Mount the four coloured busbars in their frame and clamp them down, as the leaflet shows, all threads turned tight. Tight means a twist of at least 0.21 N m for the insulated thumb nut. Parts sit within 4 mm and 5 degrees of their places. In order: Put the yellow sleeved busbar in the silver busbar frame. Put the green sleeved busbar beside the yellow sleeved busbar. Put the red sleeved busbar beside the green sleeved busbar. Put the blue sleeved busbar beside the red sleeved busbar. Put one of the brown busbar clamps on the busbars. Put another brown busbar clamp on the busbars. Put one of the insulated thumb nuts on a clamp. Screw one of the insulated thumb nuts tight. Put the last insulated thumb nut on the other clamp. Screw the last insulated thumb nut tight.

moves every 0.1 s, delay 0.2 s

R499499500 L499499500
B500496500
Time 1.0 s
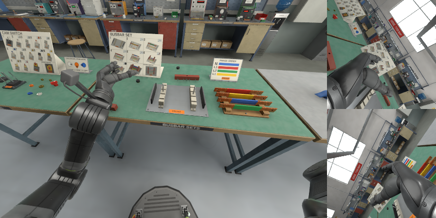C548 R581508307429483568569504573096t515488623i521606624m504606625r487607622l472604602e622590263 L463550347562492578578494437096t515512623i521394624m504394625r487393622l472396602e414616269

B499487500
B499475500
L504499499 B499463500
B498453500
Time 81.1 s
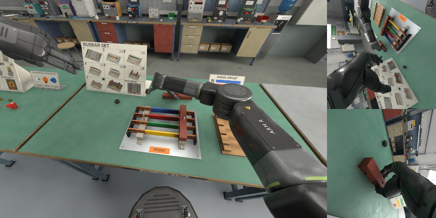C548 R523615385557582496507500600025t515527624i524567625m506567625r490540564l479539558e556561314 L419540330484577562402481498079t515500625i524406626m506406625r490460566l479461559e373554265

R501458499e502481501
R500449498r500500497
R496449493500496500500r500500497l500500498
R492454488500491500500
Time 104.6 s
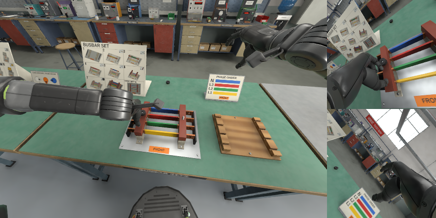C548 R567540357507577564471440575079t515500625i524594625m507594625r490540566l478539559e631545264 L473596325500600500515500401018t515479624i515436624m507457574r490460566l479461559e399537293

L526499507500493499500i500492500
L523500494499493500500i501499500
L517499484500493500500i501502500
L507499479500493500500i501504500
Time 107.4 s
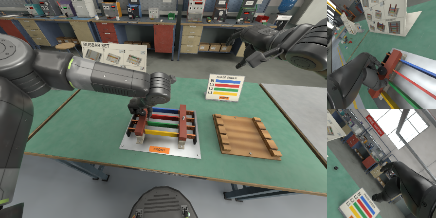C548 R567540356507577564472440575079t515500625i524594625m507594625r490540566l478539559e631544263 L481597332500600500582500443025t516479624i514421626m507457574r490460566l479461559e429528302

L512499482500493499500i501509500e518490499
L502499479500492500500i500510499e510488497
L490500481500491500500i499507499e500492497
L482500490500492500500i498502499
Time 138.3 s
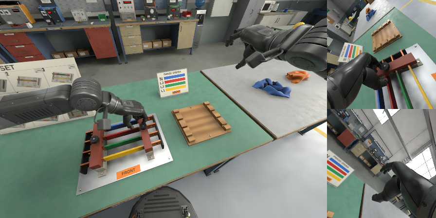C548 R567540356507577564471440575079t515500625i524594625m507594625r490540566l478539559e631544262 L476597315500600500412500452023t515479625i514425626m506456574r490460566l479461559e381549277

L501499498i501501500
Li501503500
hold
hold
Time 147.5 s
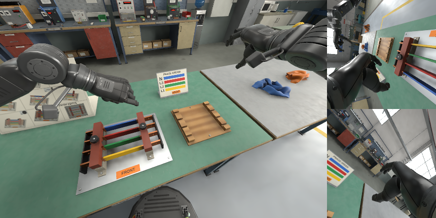C548 R567540357507577564472440575079t515500625i524594625m507594625r490540566l478539559e631545263 L464571325508585552402499518043t515493624i515414625m506456574r490460566l479461560e373549267

L492492504508500498500i500497500
hold
hold
hold
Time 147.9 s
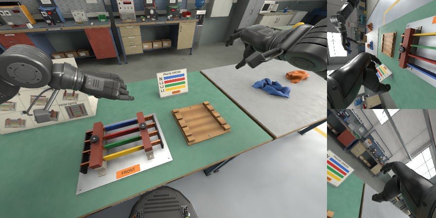C548 R567540357507577564472440575079t515500625i524594625m507594625r490540566l478539559e631545263 L460567328511577563402499517049t515497624i515409625m506456574r490460566l479461560e371550263

hold
hold
hold
hold
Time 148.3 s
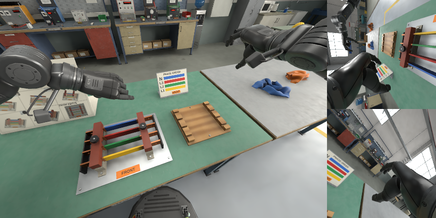C548 R567540357507577564472440575079t515500625i524594625m507594625r490540566l478539559e631545263 L460567328511577563402499517049t515497624i515409625m506456574r490460566l479461560e371550263

hold
hold
hold
hold
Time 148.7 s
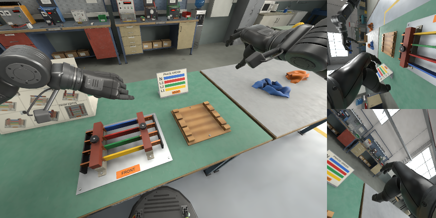C548 R567540357507577564472440575079t515500625i524594625m507594625r490540566l478539559e631545263 L460567328511577563402499517049t515497624i515409625m506456574r490460566l479461560e371550263

done
